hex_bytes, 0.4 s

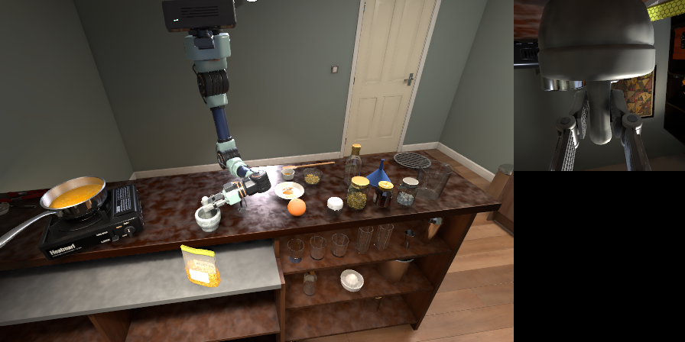R -230 626 789, -93 25 -27, 28 0 -96, 24. Base. Camera 1786, -3 52 85, 100 5 0

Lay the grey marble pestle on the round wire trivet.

7688007DB800800800FFF800800800
